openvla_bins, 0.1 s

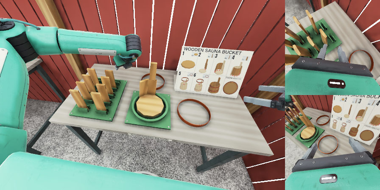R 449 -6 443, -44 -17 88, 86 -38 36, 110. L -127 -165 647, -42 16 89, 80 -41 45, 38. Base. Camera 1389, 0 -67 -74

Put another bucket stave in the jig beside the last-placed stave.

128 128 128 128 128 128 255 125 126 130 127 119 118 87 128 128 128
